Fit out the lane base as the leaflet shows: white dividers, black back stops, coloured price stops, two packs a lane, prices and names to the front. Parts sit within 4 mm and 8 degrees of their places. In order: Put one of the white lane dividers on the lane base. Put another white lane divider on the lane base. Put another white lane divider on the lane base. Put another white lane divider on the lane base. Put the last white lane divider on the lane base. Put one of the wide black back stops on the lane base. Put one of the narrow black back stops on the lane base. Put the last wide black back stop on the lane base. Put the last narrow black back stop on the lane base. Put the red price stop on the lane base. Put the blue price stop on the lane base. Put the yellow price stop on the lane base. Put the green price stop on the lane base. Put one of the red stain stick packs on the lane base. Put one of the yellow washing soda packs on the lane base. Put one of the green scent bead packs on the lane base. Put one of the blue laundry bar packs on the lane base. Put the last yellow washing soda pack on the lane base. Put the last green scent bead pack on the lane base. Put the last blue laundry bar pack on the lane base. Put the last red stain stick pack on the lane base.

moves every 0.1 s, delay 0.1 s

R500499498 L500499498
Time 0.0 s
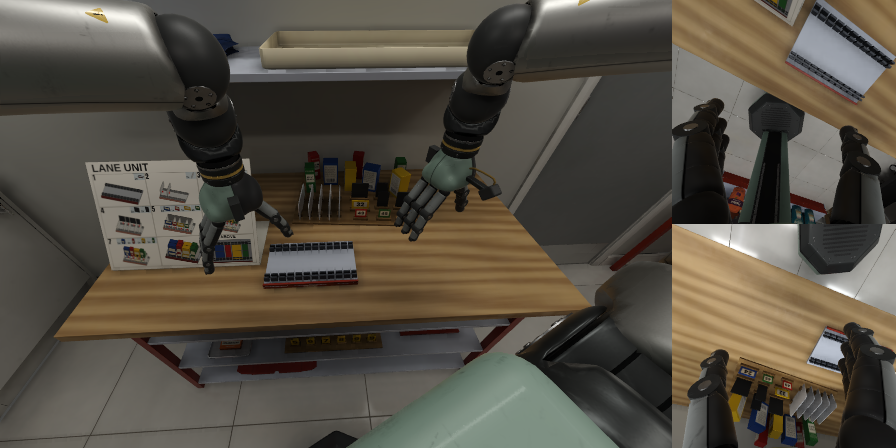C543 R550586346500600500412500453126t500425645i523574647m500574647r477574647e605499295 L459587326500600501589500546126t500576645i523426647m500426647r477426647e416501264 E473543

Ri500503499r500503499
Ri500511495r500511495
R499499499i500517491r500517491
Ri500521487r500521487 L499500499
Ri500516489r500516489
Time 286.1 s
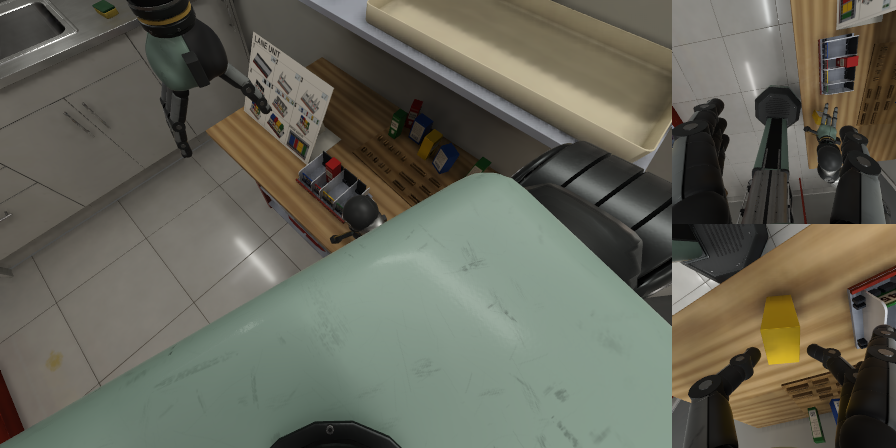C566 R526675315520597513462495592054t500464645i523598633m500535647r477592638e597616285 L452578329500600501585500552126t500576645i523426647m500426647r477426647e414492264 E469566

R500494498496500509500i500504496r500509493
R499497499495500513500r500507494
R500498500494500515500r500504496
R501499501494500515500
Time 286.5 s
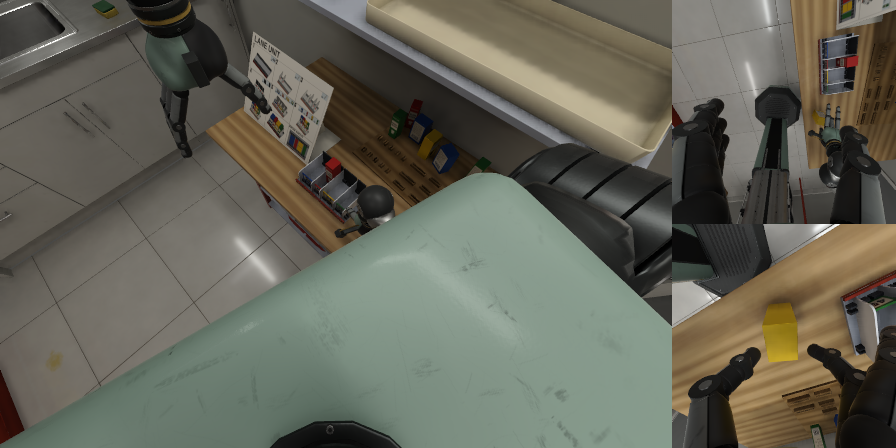C566 R525673315502600505462496592054t500464645i523602630m500535647r477602630e593621265 L452578329500600501585500552126t500576645i523426647m500426647r477426647e414492264 E469566

R502499501494500516500
R501499501494500515500
R501500501495500513500
R500501501496500509500e465507484
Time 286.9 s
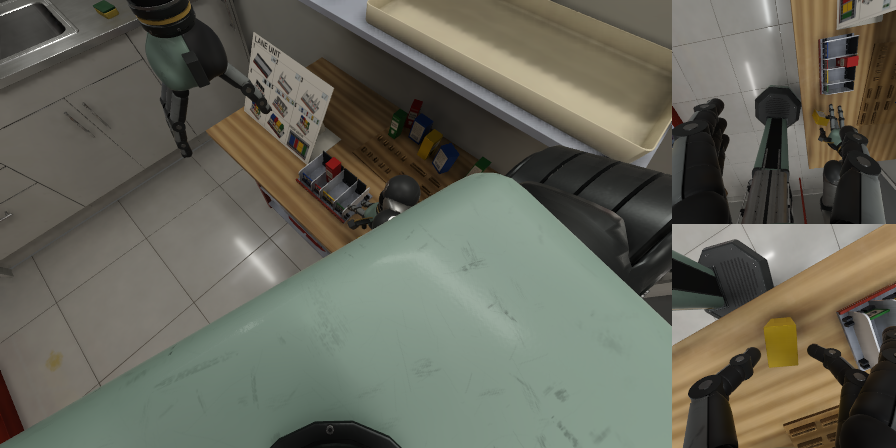C566 R527673316480598496463496593054t500464645i523602629m500535647r477602629e573628246 L452578329500600501585500552126t500576645i523426647m500426647r477426647e415492265 E469566

R500502500498500506500
R500501499499500503500
R500500498
hold
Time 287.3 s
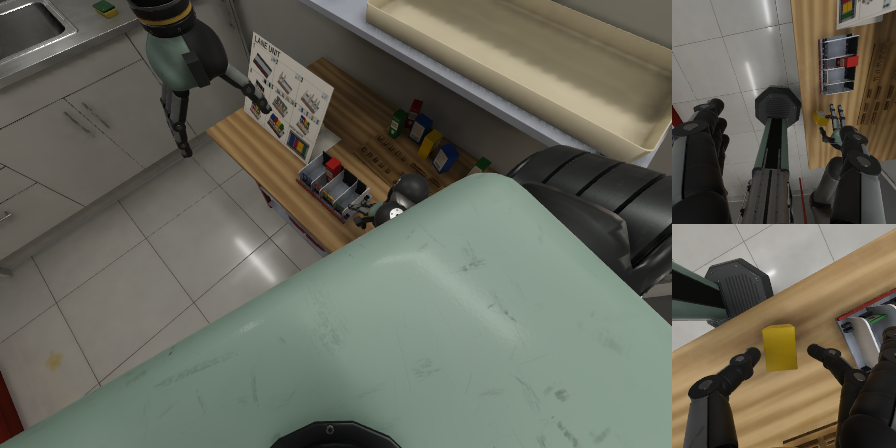C566 R526674316474596493464496593054t500464645i523602629m500535647r477602629e566629243 L452578329500600501585500552126t500576645i523426647m500426647r477426647e414492264 E469566

hold
R501501498
R502504496
R501509496
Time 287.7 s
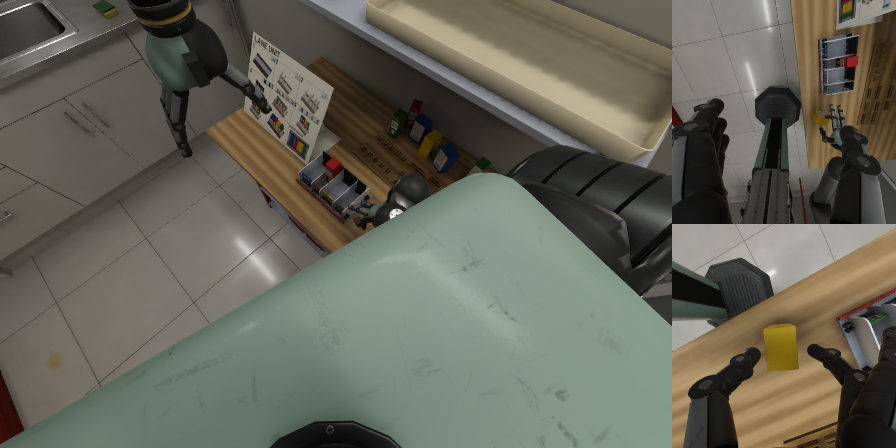C566 R527675315474596493463497593054t500464645i523602629m500535647r477602629e565629242 L452578329500600501585500552126t500576645i523426647m500426647r477426647e414492264 E469566

R500513497t500502500m500498500
R499512498t500505500m500495500
R499509499
Rt500505500m500495500
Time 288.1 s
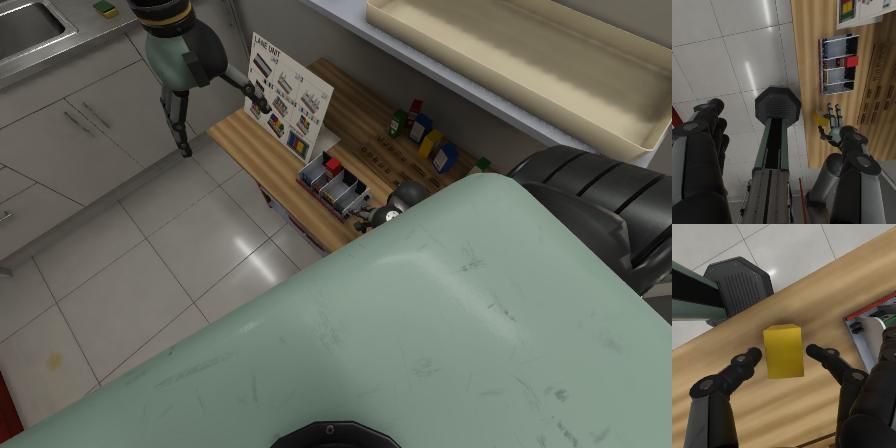C566 R527680315474596493464497593047t500467645i523602629m500531647r477602629e560629240 L452578329500600501585500552126t500576645i523426647m500426647r477426647e414492265 E469566

Rt500505500m500495500
Rt500505500m500495500
Rt500505500m500495500
Rt500501500m500498500
Rt500508498i500498502m500488497r500498502
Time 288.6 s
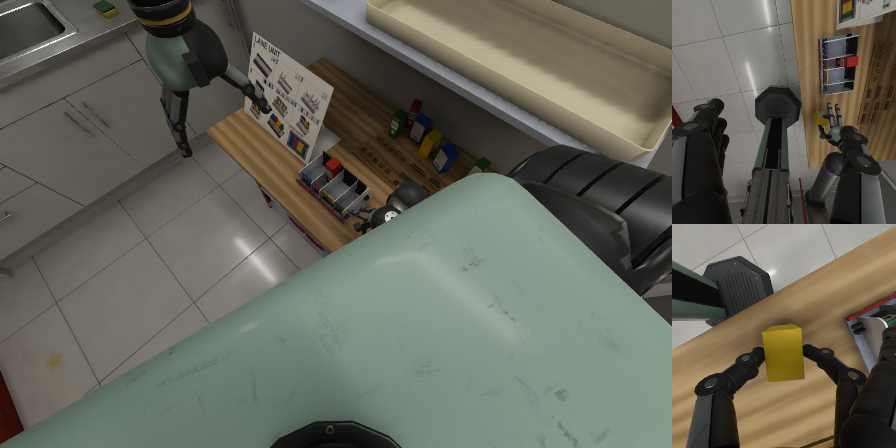C566 R527680315474596493463497593039t500471645i523602629m500528647r477602629e560629240 L452578329500600501585500552126t500576645i523426647m500426647r477426647e414492265 E469566

R500500499t500515495i500495504m500477492r500495504
R500499499t500520493i500494505m500470488r500494505
R500493499i500494505m500472489r500494505
R500487500501502500500t500520494i500494505m500471489r500494505
R499484504503506500500i500493505r500493505
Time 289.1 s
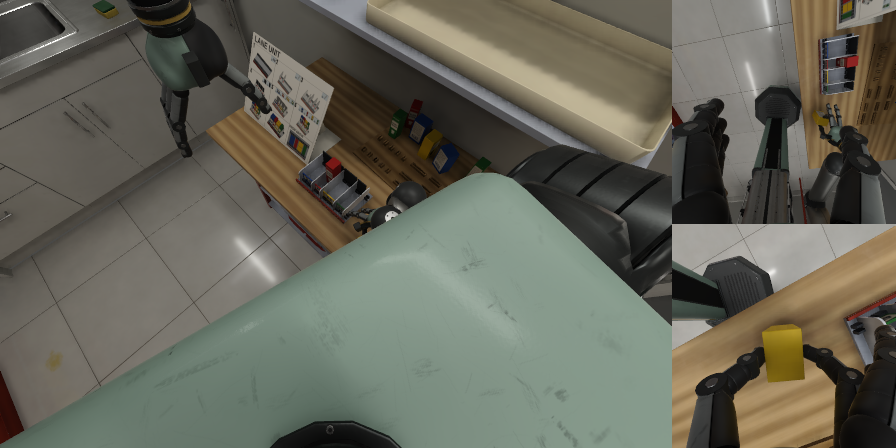C566 R527679315474596494464496593036t500472645i523596634m500526646r477596634e562629240 L452578329500600501585500552126t500576645i523426647m500426647r477426647e414492264 E469566

R497482508504510500500i500493504r500493504
R495481513505513500500i500493504r500493504
R493481516505516500500i500493504r500493504
R493482519505517500500i500493504r500493504
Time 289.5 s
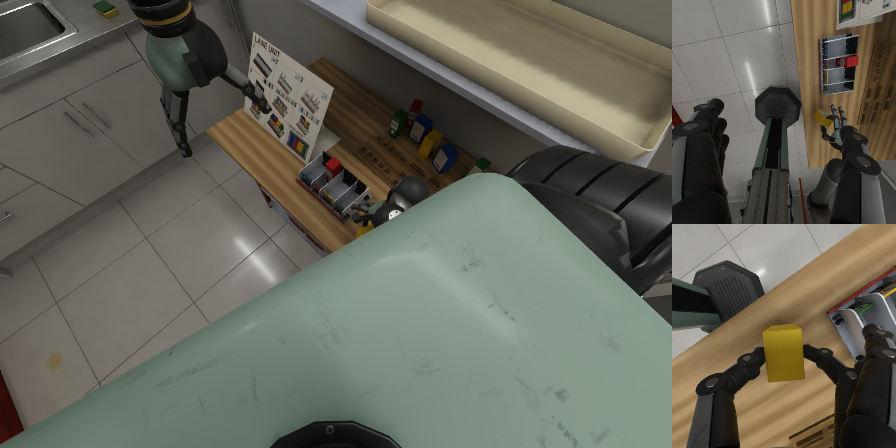C566 R525671320474597504480490597036t500473645i523588640m500526646r477588640e565629242 L452578329500600501585500552126t500576645i523426647m500426647r477426647e414492265 E469566

R493483520504517501500i500493504r500493504
R492483523503518502500i500493503r500493503e508504524
R491484524502518502500
R491485527501518502500
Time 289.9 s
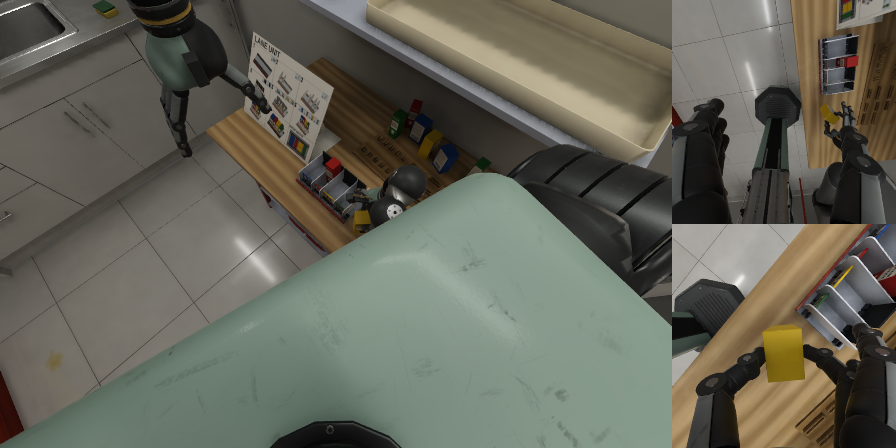C566 R522664330475596516506485599036t500473645i523579644m500526646r477579644e569630252 L452578329500600501585500552126t500576645i523426647m500426647r477426647e414492265 E469566

R491487529500517502500
R490489530499517502500
R489490532498518502500
R488492533497518502500
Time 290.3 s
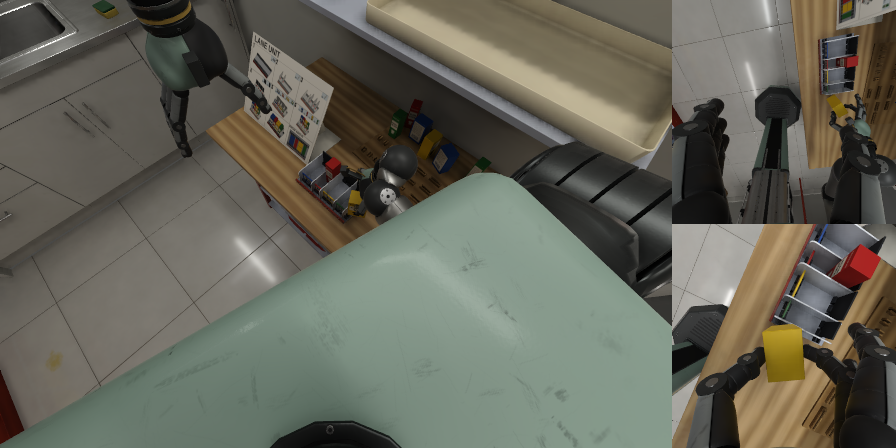C566 R518659343478595522532486594036t500473645i523577645m500526646r477578645e569631267 L452578329500600501585500552126t500576645i523426647m500426647r477426647e414492264 E469566

R488493534496517502500
R488494535496517502500e486497543
R487495536496517502500e483496541
R488496533497516501500
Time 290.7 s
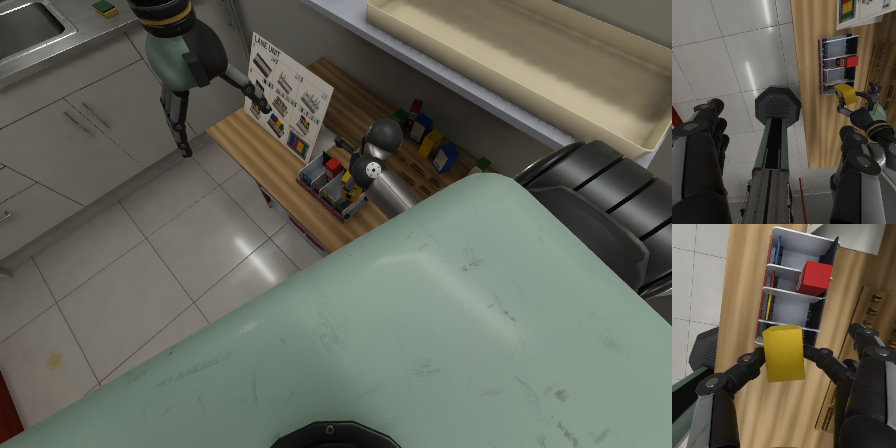C566 R513657359480596522556493582036t500473645i523577645m500526646r477578645e563630285 L452578329500600501585500552126t500576645i523426647m500426647r477426647e414492264 E469566

R489496528498514501500
R493497520499510501500
R495499512500506501500e483500506
R498499505
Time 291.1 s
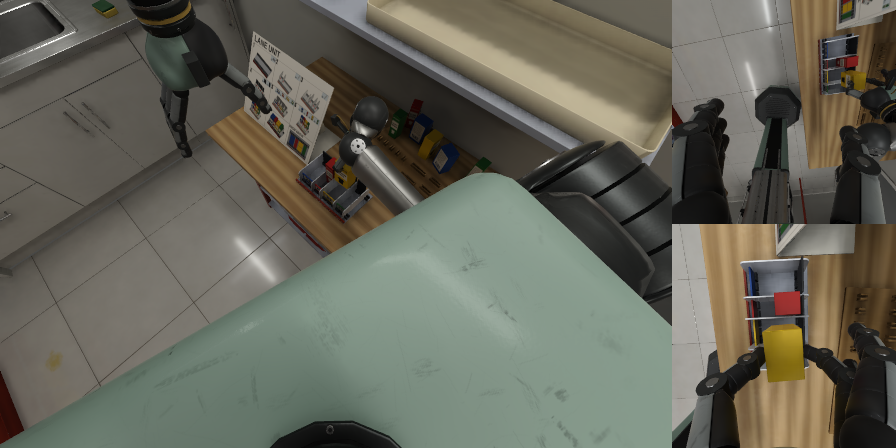C566 R509656370483596522571496571036t500473645i523577645m500526646r477578645e557629292 L452578329500600501585500552126t500576645i523426647m500426647r477426647e414492264 E469566

hold
R500499498
hold
R500499499500501500500
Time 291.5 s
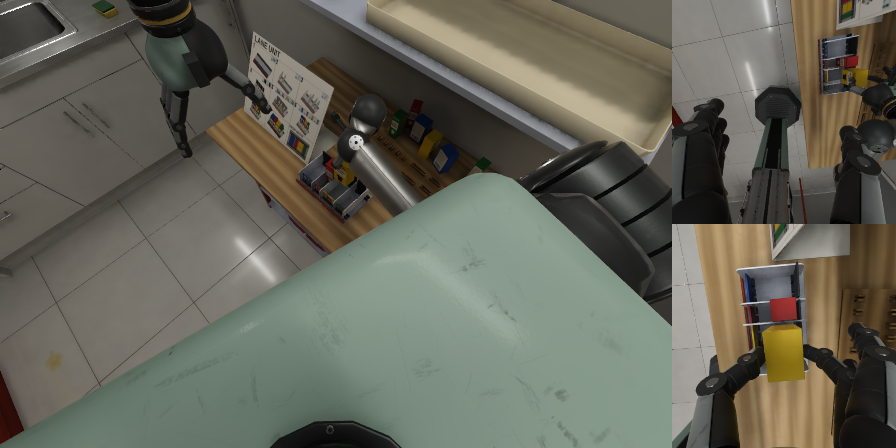C566 R509657372483596523571496570036t500473645i523577645m500526646r477578645e556629292 L452578329500600501585500552126t500576645i523426647m500426647r477426647e414492264 E469566

hold
R499501499
R500505500
R500509500501500500500
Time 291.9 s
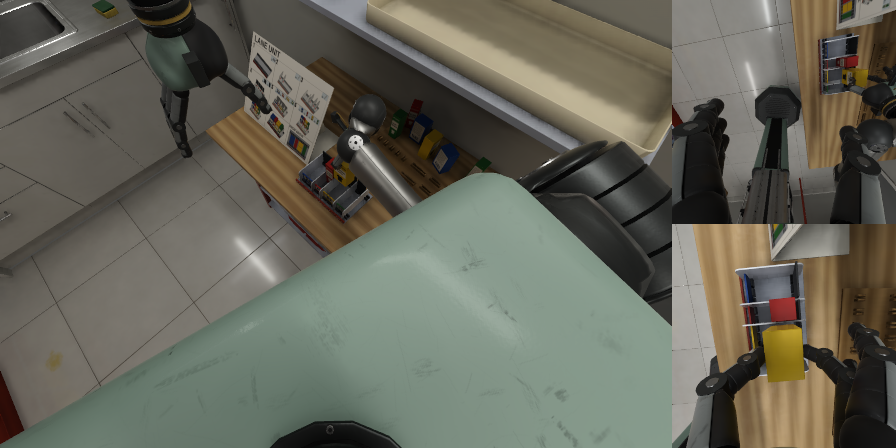C566 R508658372483596522572497569036t500473645i523577645m500526646r477578645e554630291 L452578329500600501585500552126t500576645i523426647m500426647r477426647e414492264 E469566

R500510499
R499512498
R500512499
R500515500
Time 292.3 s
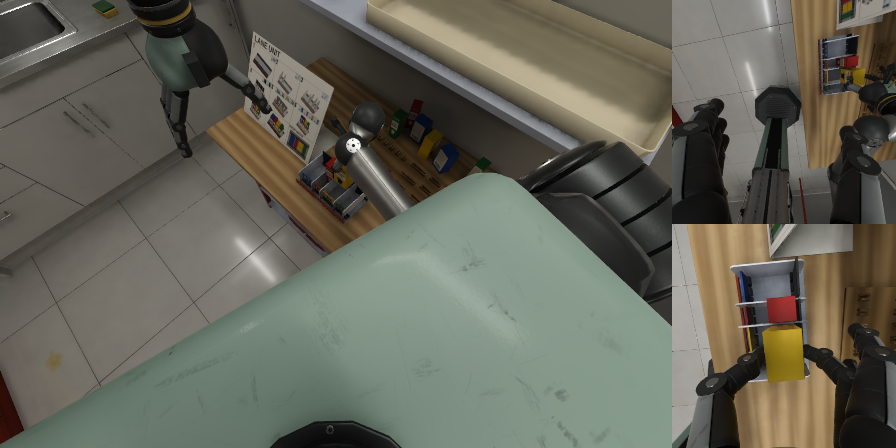C566 R509663372483596523572496569036t500473645i523577645m500526646r477578645e549631287 L452578329500600501585500552126t500576645i523426647m500426647r477426647e414492264 E469566

R500519500
R499520500501500500500
R500517500
R500514499
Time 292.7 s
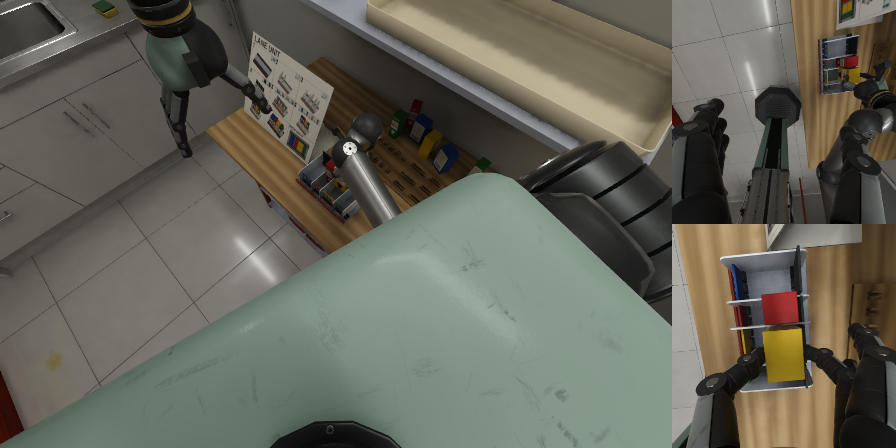C566 R509672373483596523572496569036t500473645i523577645m500526646r477578645e537632281 L452578329500600501585500552126t500576645i523426647m500426647r477426647e414492264 E469566

R501512499
R501509499
hold
hold
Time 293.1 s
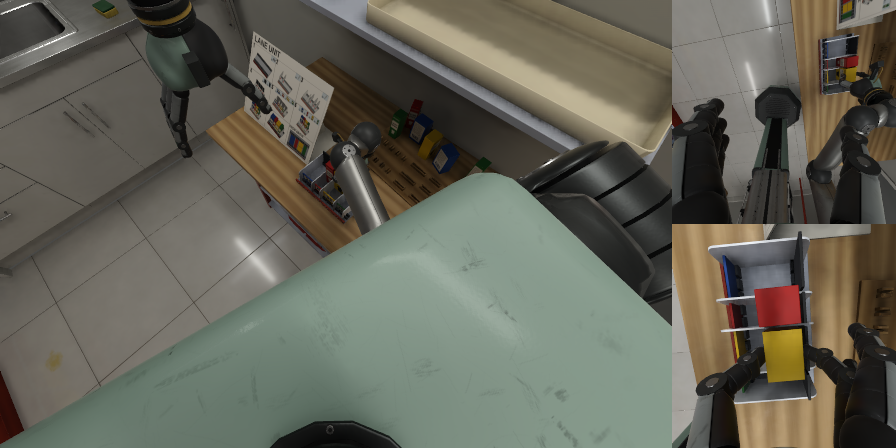C566 R509677373483596523572496569036t500473645i523577645m500526646r477578645e530631278 L452578329500600501585500552126t500576645i523426647m500426647r477426647e415492264 E469566

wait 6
Rt500510497m500484495
Rt500499500m500499500
Rm500501500
R500498498
Rt500500499m500501500
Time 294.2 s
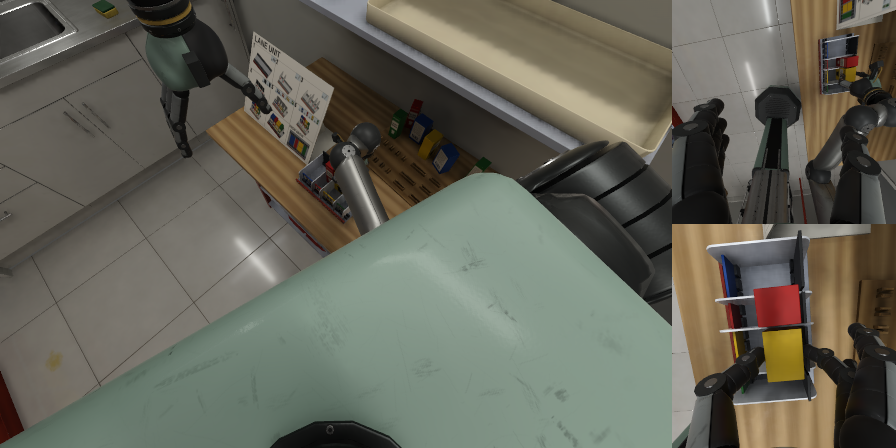C566 R509677373483596523572496569040t500471645i523577645m500528647r477578645e531631278 L452578329500600501585500552126t500576645i523426647m500426647r477426647e415492264 E469566

R501498499t500499500i500502499r500502499
Rt500496500i500503499m500504500r500503499
R500497499t500495500
R500491499t500496500m500503500
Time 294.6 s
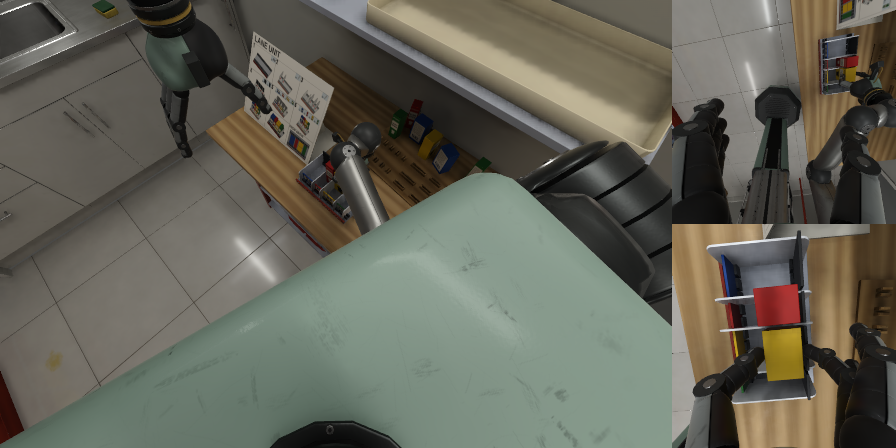C566 R510676373483596523572496569045t500468645i523580644m500531647r477580644e532631278 L452578329500600501585500552126t500576645i523426647m500426647r477426647e415492264 E469566

R501486498t500499500i500507496m500501500r500507497
R505484498500497499500t500497500i500513493m500503500r500513493
R509485498500492498500i500516490r500514492
R519488499501485496500i500514490r500512491
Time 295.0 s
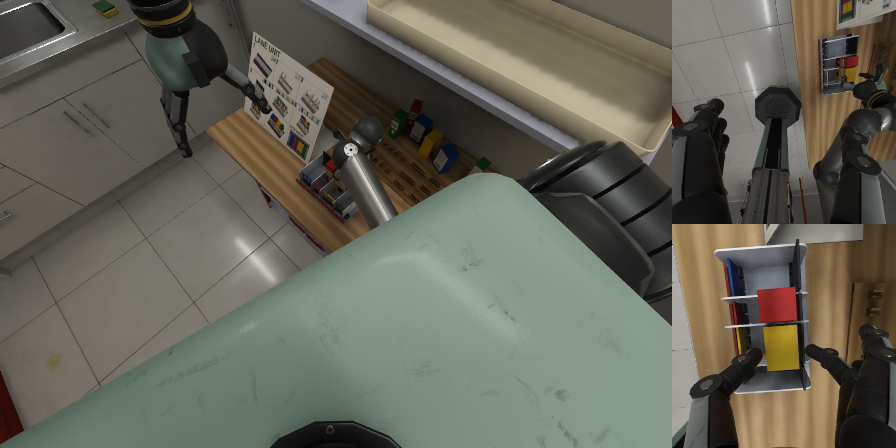C566 R512670373484596523568494573051t500465645i523592638m500533647r477592638e542632282 L452578329500600501585500552126t500576645i523426647m500426647r477426647e414492264 E469566

R529493499501478494500i500510493r500509493
R537497499501471493500i500506495r500504497
R542499499501467492500i500504497r500504497
R544501500501467492500r500504496e510500502
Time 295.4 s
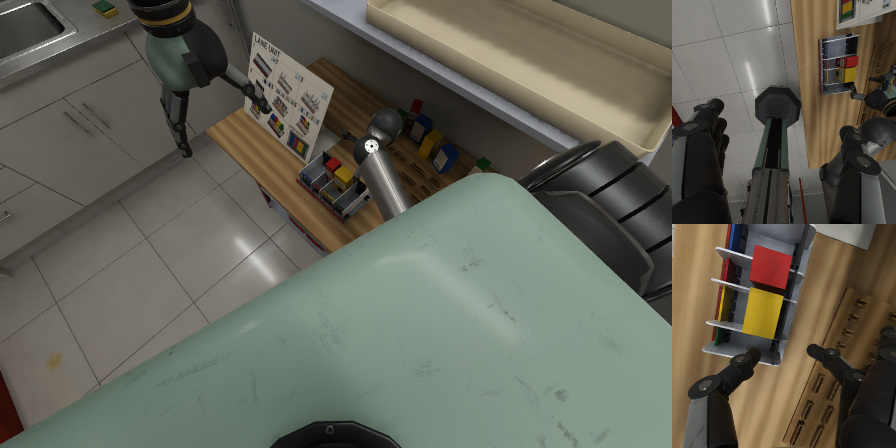C566 R526669373486597518533488594053t500464645i523602630m500534647r477599632e548632281 L452578329500600501585500552126t500576645i523426647m500426647r477426647e414492264 E469566

R546503501500466492500
R545505502499466493500r500503497
R546505502499466493500r500502498
R546505502499466493500
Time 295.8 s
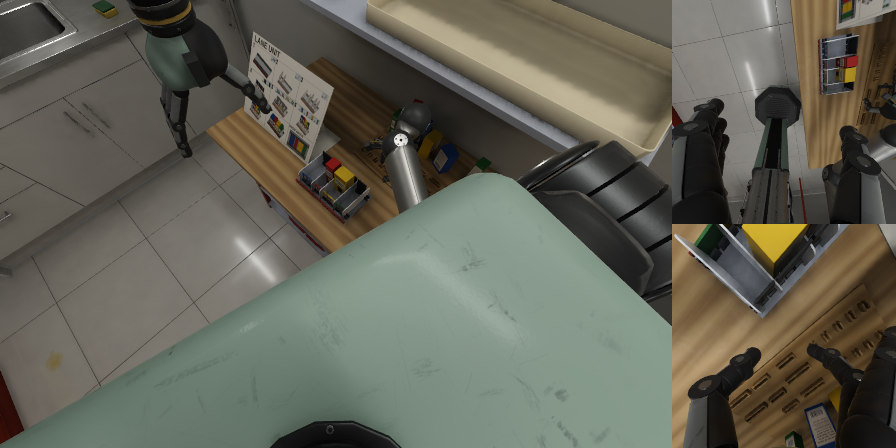C566 R547671374490599510481488597053t500464645i523603629m500534647r477599633e551632283 L452578329500600501585500552126t500576645i523426647m500426647r477426647e414492264 E469566

R547504502498466492500
R548503503497466492500
R547502503496466492500r500503498
R547501503495466492500
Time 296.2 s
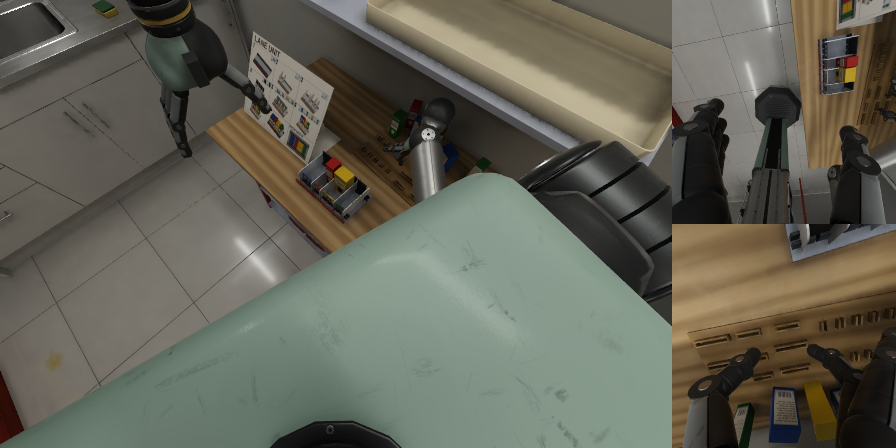C566 R567673375498600501434498575053t500464645i523603629m500534647r477598633e557631287 L452578329500600501585500552126t500576645i523426647m500426647r477426647e414492264 E469566

R547499504494467492500r500504496
R547497504493467493500r500503497
R547495504492467493500
R546494504492467494500
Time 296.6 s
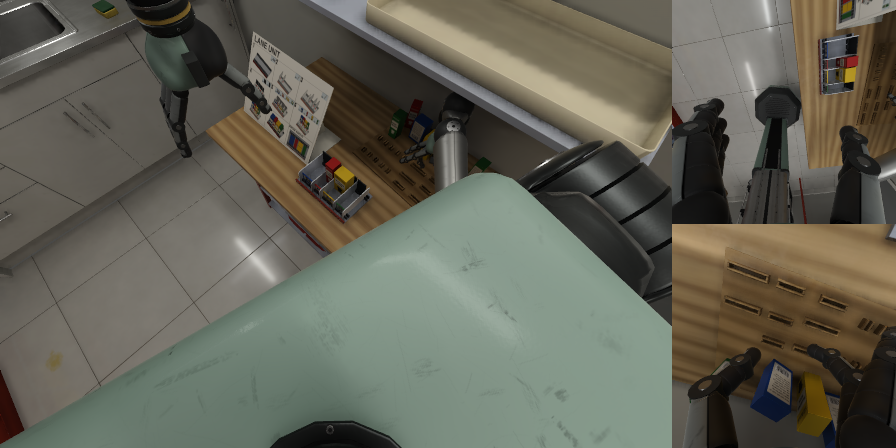C566 R588672377511599492407513533053t500464645i523603629m500534647r477602630e566627293 L452578329500600501585500552126t500576645i523426647m500426647r477426647e414492264 E469566

R546494504491467495500
R546493505490467497500
R545493505489468500500
R545493505489468504500
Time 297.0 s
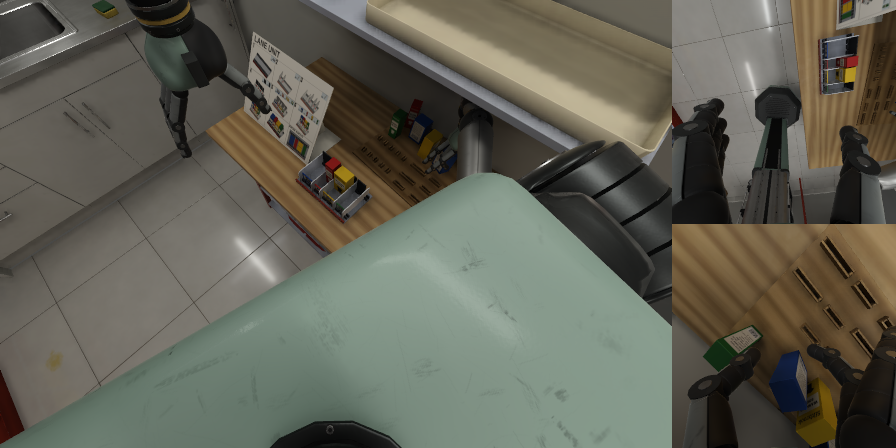C566 R608669380521597485403518482053t500464645i523603629m500534647r477602629e574622300 L452578329500600501585500552126t500576645i523426647m500426647r477426647e414492264 E469566

R543494505490468507500
R539495505491471509500
R533496504492475509500
R523498502495482507500
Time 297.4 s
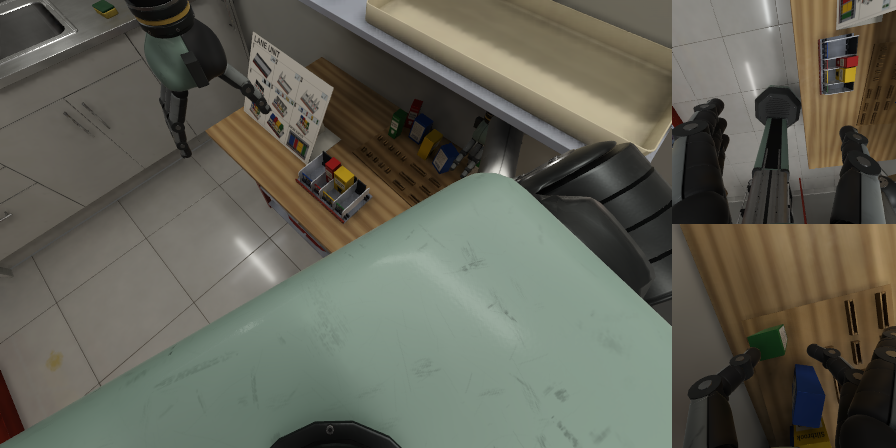C566 R625668382517596479419501441053t500464645i523603629m500534647r477602629e581613310 L452578329500600501585500552126t500576645i523426647m500426647r477426647e414492264 E469566

R513501501498490505500
R505500499499495502500
hold
hold
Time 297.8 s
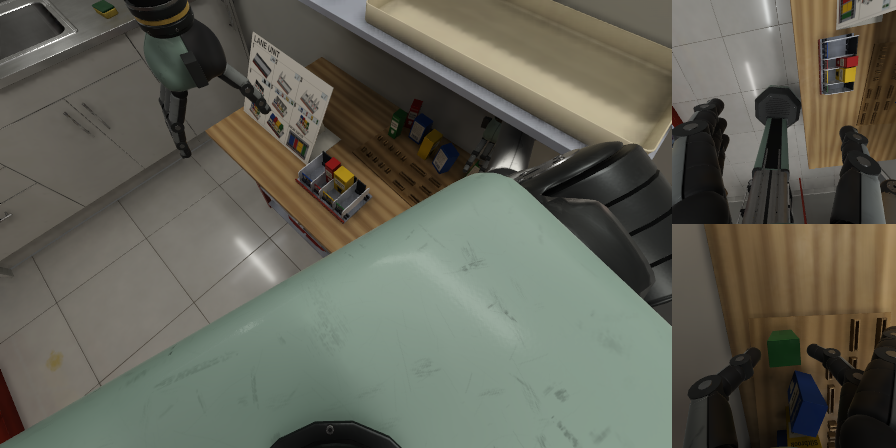C566 R629668382515596478426496433053t500464645i523603629m500534647r477602629e583611312 L451578329500600501585500552126t500576645i523426647m500426647r477426647e413492263 E469566

R499499499501501500500
R500499499
hold
hold
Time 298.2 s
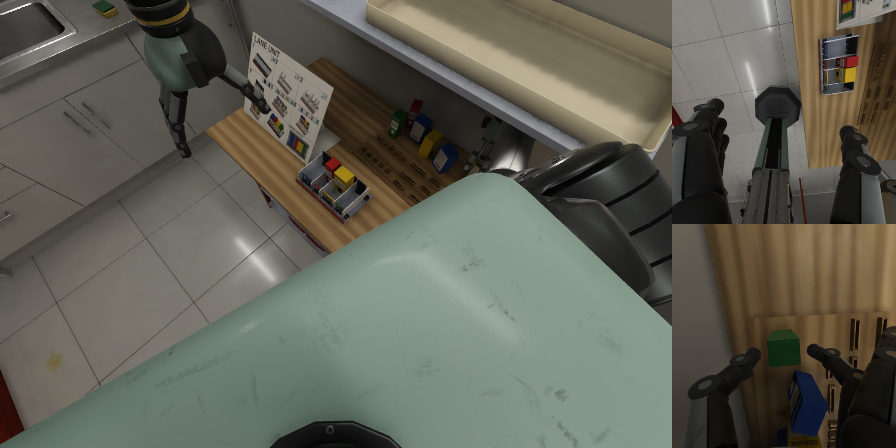C566 R629668383515597479425497434053t500464645i523603629m500534647r477602629e583611312 L452578329500600501585500552126t500576645i523426647m500426647r477426647e414492264 E469566

R498500500
R496503502
R497507502500501500500
R499511500t500501500m500498500
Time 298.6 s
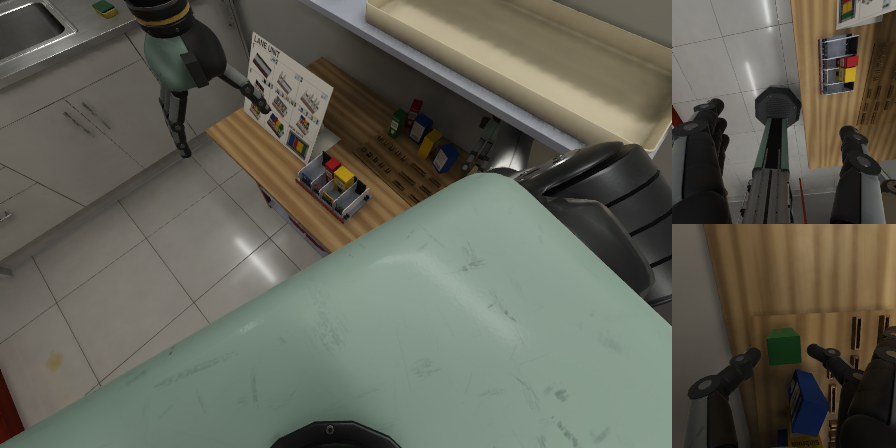C566 R628670384515597478425497434053t500464645i523603629m500534647r477602629e583610313 L452578329500600501585500552126t500576645i523426647m500426647r477426647e414492264 E469566

R499511499t500505500m500495500
R499508498
R499503498m500495500
Rt500505500m500495500
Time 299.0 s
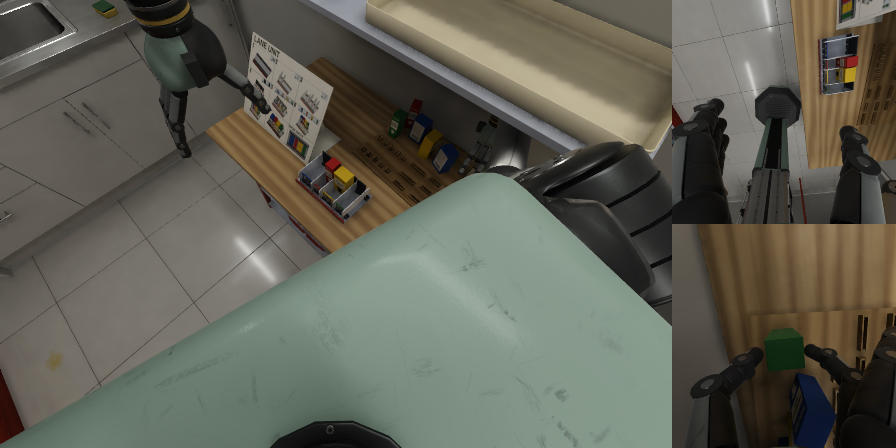C566 R628674384514597478425496434045t500468645i523603629m500530647r477602629e584610314 L452578329500600501585500552126t500576645i523426647m500426647r477426647e413492263 E469566

Rt500505500m500495500
Rt500505500m500495500
Rt500501500m500498499
Rt500507498i500498501m500487496r500498502
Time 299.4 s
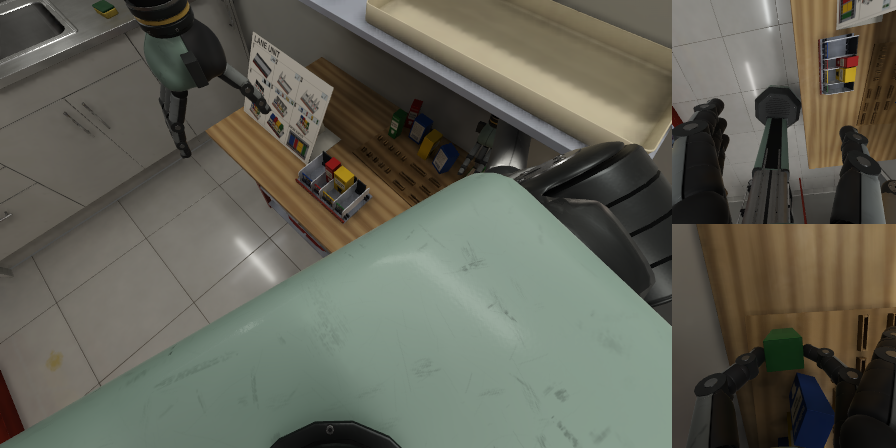C566 R628674384514597478425497434039t500471645i523603629m500528647r477602629e584610314 L452578329500600501585500552126t500576645i523426647m500426647r477426647e414492264 E469566

Rt500514496i500495504m500476492r500494505
Rt500519494i500494505m500470489
R499494498i500494505m500472489r500494505
R496490497501502498500t500520493i500494505m500472489r500494505
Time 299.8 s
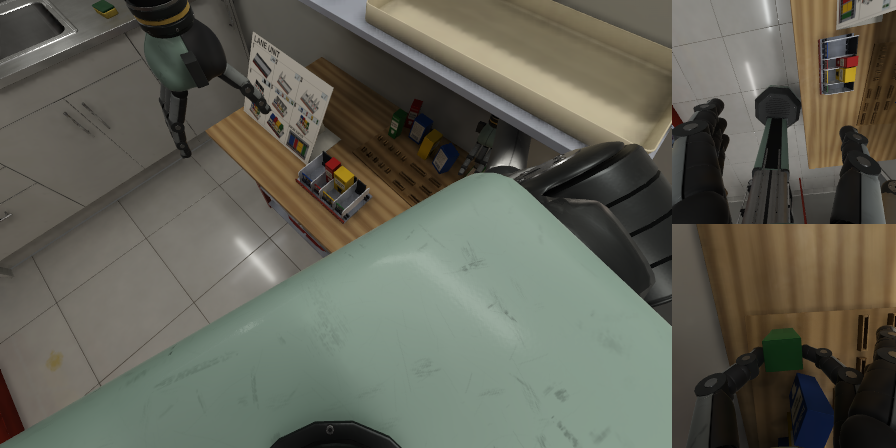C566 R628674384514597478425496434036t500471645i523597634m500525646r477597634e583610313 L452578329500600501585500552126t500576645i523426647m500426647r477426647e413492263 E469566

R489490494504507495500i500493505r500493505
R479492489507512492500i500493505r500493505
R468493484511519489500t500520494i500493504r500494504
R460494481514524487500i500493504r500494504
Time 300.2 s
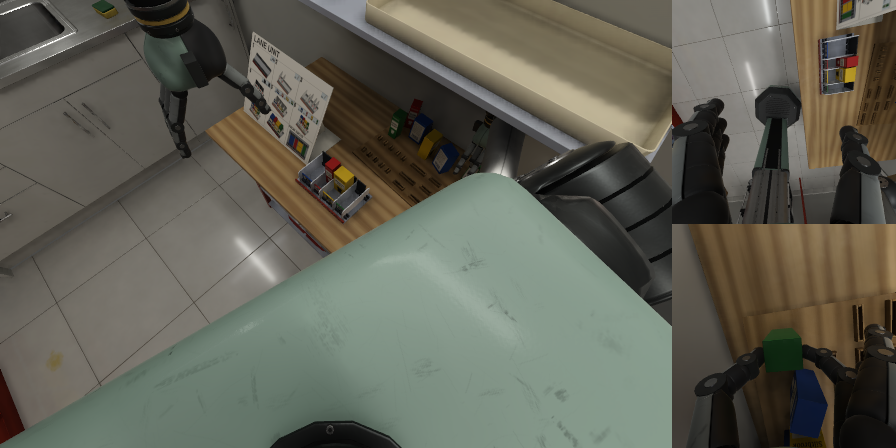C566 R620671380522596485415512449035t500472644i523589640m500525646r477589640e578619302 L451578329500600501585500552126t500576645i523426647m500426647r477426647e413492263 E469566

R456496480516527488500
R454496480517529491500i500494503e500514457
R453497481517530494500e504508464
R453498482517530496500
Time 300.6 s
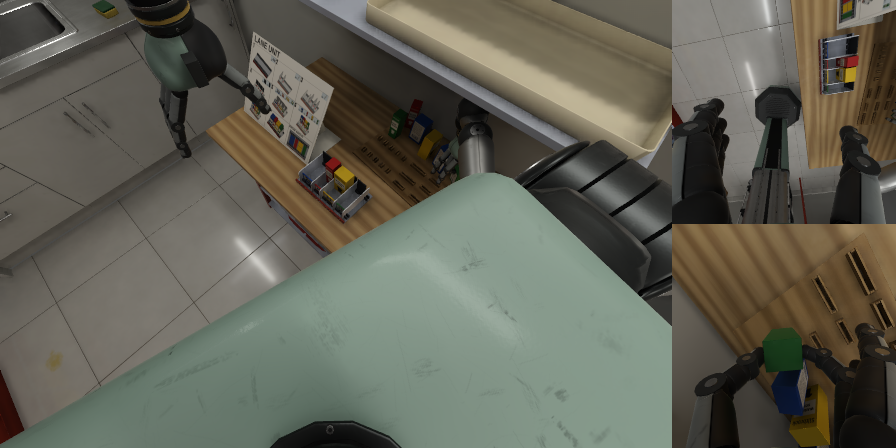C566 R600669373533595498406532494035t500472644i523582643m500525646r477585642e577627284 L452578329500600501585500552126t500576645i523426647m500426647r477426647e414492264 E469566

R452497483516531499500i500496502
R453496484515531502500
R454495486514531505500
R455494487514531507500
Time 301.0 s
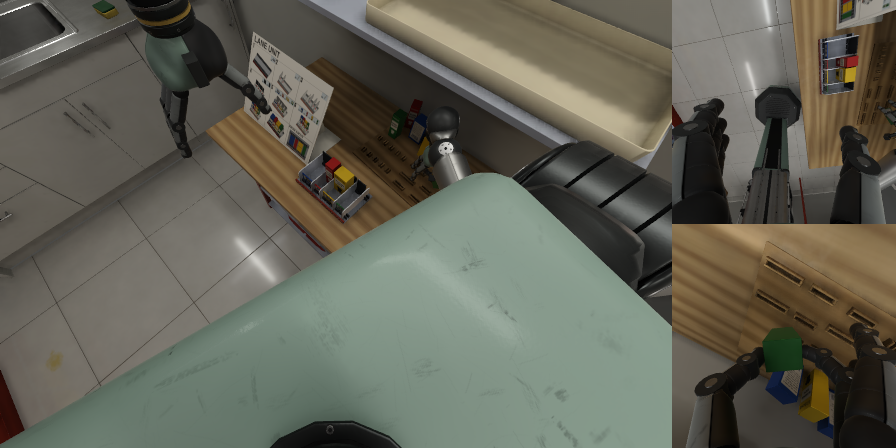C566 R580668367531595506414526544035t500472644i523578645m500525646r477585643e579627276 L452578329500600501585500552126t500576645i523426647m500426647r477426647e414492264 E469566

R457492488513531509500
R459489489513531510500
R461487491512531512500
R463486492511530513500e494503500
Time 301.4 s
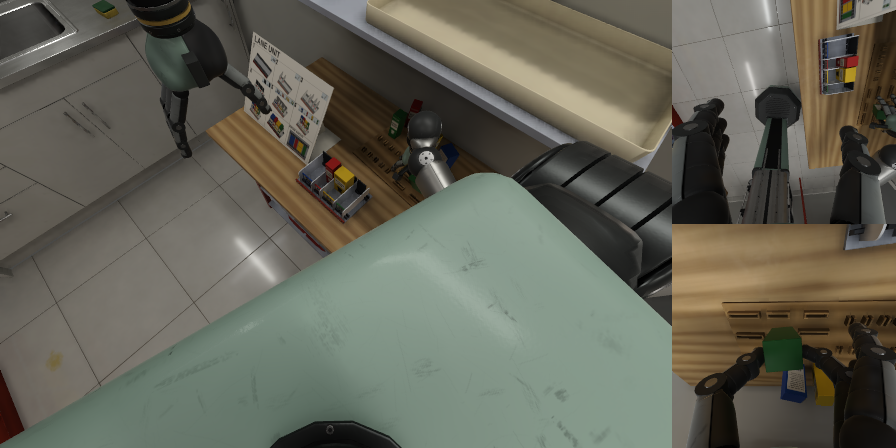C566 R562665363521597513442502581035t500472644i523578645m500525646r477585643e578628273 L452578329500600501585500552126t500576645i523426647m500426647r477426647e414492264 E469566

R464484493510530514500e493503501
R465483494508530515500e490503501
R466483495507530516500e487504501
R467485496506530516500e487504502
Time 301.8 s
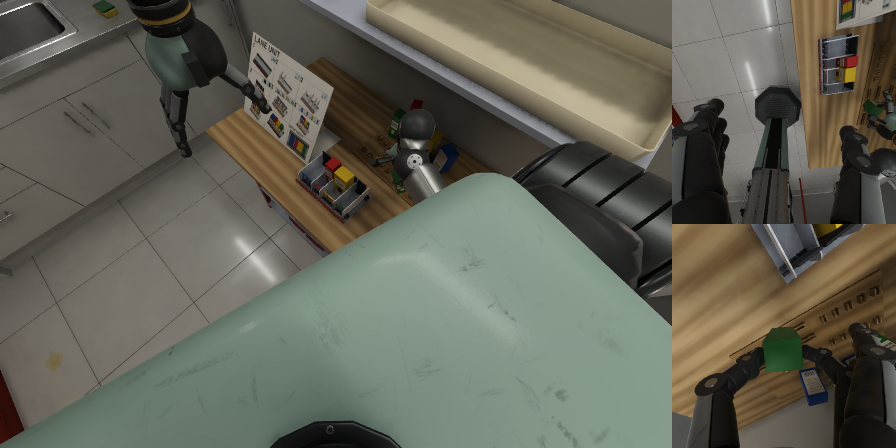C566 R546658361506598520485481597035t500472644i523578645m500525646r477585643e575629273 L452578329500600501585500552126t500576645i523426647m500426647r477426647e414492264 E469566

R467486497504530516500e487503505
R467487498502531516500e487503508
R467490499499531516500e486503510
R467493500497531515500
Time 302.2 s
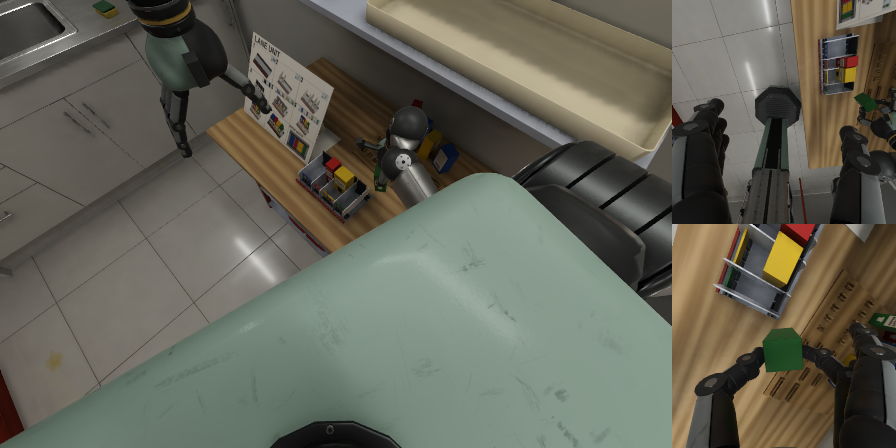C566 R531653360492597524535480592035t500472644i523578645m500525646r477585643e570630275 L452578329500600501585500552126t500576645i523426647m500426647r477426647e414492264 E469566

R469496500496529513500
R473499500496525510500
R481501500496518507500
R488502500497511504500
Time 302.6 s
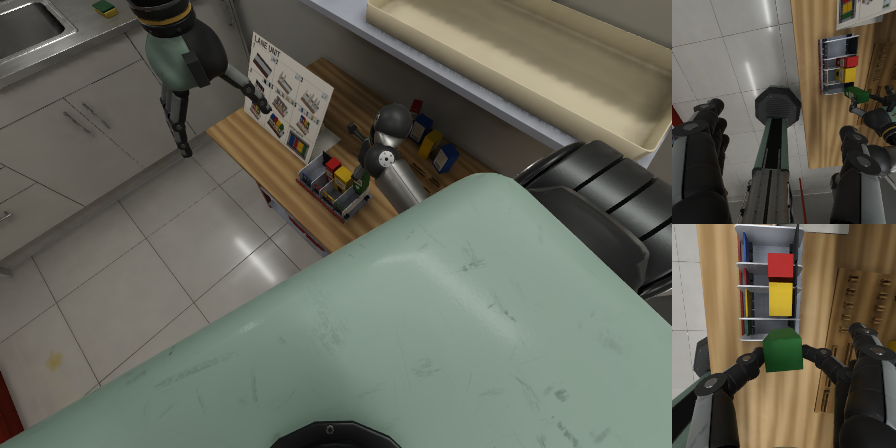C566 R520653361485596523568493573035t500472644i523578645m500525646r477585643e565631279 L452578329500600501585500552126t500576645i523426647m500426647r477426647e414492264 E469566

R494501499499505502500
hold
hold
R500503500500500500500
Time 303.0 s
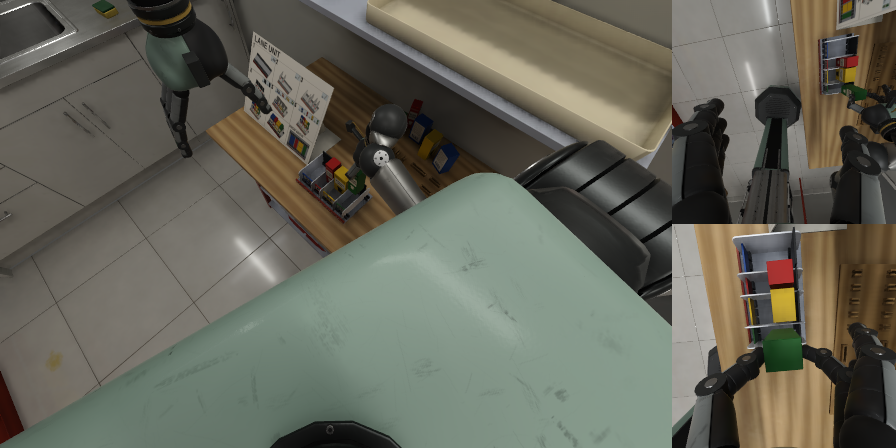C566 R519654361484596522572495570035t500472644i523578645m500525646r477585643e564631280 L452578329500600501585500552126t500576645i523426647m500426647r477426647e414492264 E469566

R500508502499500500500
R500511502
R500512500
R500513499
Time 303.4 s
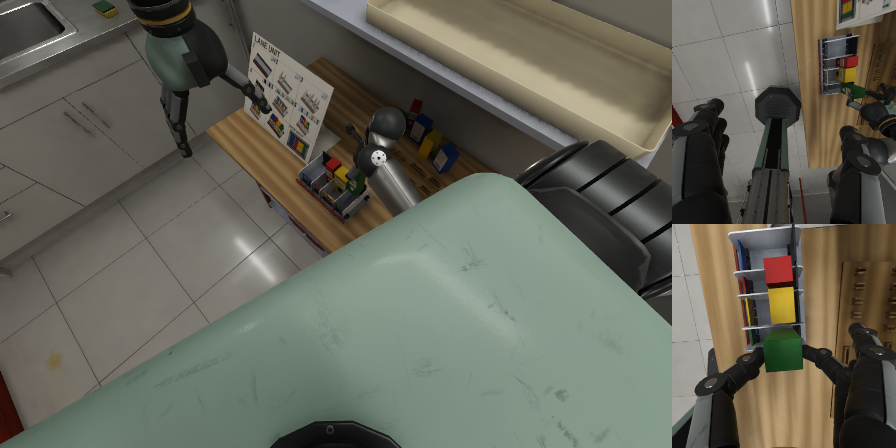C566 R519659362484596521572496570035t500472644i523578645m500525646r477585643e560632277 L452578329500600501585500552126t500576645i523426647m500426647r477426647e414492264 E469566

R500514499
R499517500
R499520501
R499519501
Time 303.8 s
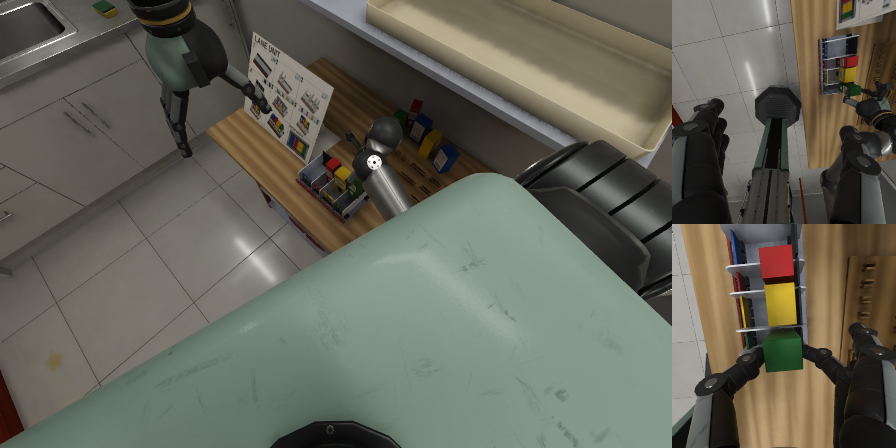C566 R519667363484597521572496570035t500472644i523578645m500525646r477585643e553633273 L452578329500600501585500552126t500576645i523426647m500426647r477426647e414492264 E469566

R499517500
R499514499
R500511499501501500500
R501506499
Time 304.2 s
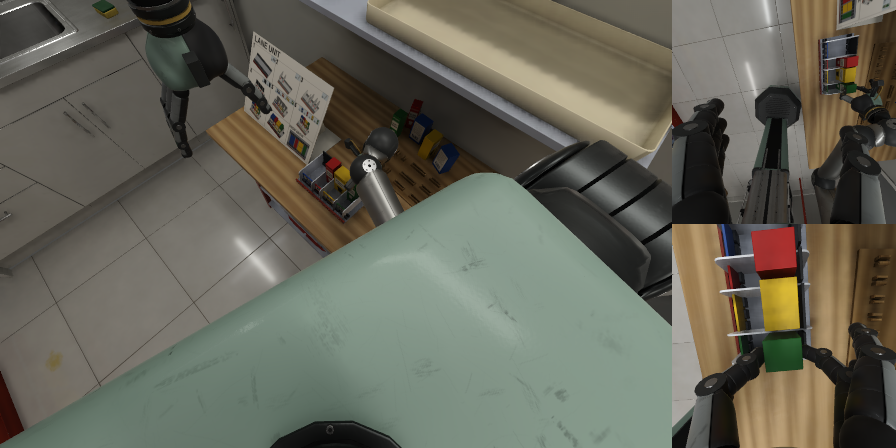C566 R519674363485596521572496569035t500472644i523578645m500525646r477585643e545634269 L452578329500600501585500552126t500576645i523426647m500426647r477426647e415492264 E469566

hold
R500499499
hold
Rt500515496m500478493
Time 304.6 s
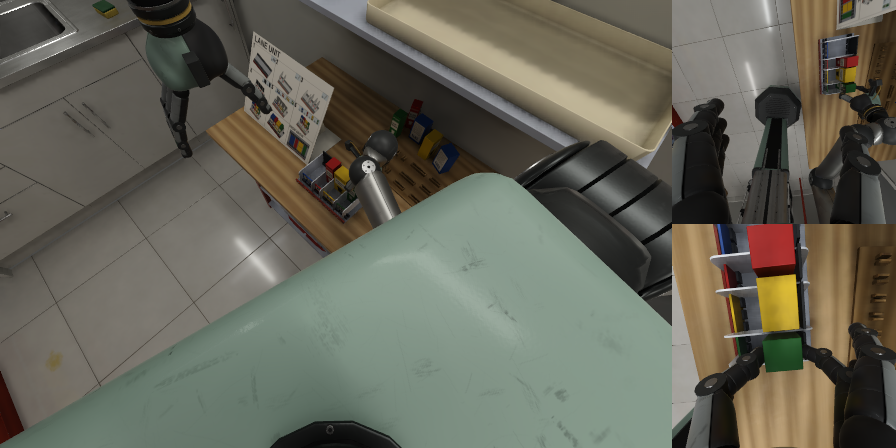C566 R519675363485596522572496569035t500472644i523578645m500525646r477585643e544634269 L452578329500600501585500552126t500576645i523426647m500426647r477426647e414492264 E469566

Rt500505499m500492498
R500498498t500499500m500500501
Rm500501500
Rt500499500
